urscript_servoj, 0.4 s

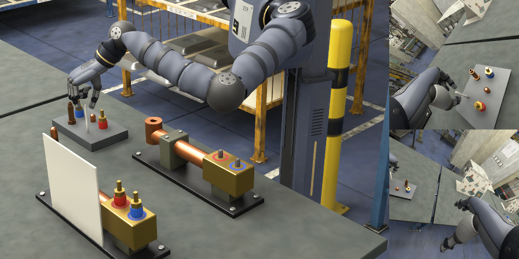R joints 113 55 -71 114 -94 100 -123, 474 -225 334, 0 0 -100, 100 0 0, 96, tips 15 -12 123, 21 106 124, 4 106 125, -13 107 122, -28 104 102. L joints 71 36 -63 97 50 -78 41, 626 127 113, 4 -1 -100, -97 23 -4, 9, tips 15 -29 125, 15 -64 125, 6 -44 74, -10 -40 66, -21 -39 60. Torso joints 654. Camera 861 1681 822, -29 -84 -46, -94 34 -1
servoj([1.9692, 0.9671, -1.2417, 1.9958, -1.6467, 1.7413, -2.1418]) # right
rq_move(0) # right
set_thumb([0.015, -0.012, 0.123]) # right
set_index([0.021, 0.106, 0.124]) # right
set_middle([0.004, 0.106, 0.125]) # right
set_ring([-0.013, 0.107, 0.122]) # right
set_little([-0.028, 0.104, 0.102]) # right
servoj([1.2460, 0.6212, -1.0920, 1.6999, 0.8751, -1.3592, 0.7239]) # left
rq_move(231) # left
set_thumb([0.015, -0.029, 0.125]) # left
set_index([0.015, -0.064, 0.125]) # left
set_middle([0.006, -0.044, 0.074]) # left
set_ring([-0.010, -0.040, 0.066]) # left
set_little([-0.021, -0.039, 0.060]) # left
set_torso([0.654])

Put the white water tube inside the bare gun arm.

servoj([1.2182, 0.6252, -1.0999, 1.7013, 0.8524, -1.3340, 0.7286]) # left
set_index([0.015, -0.064, 0.126]) # left
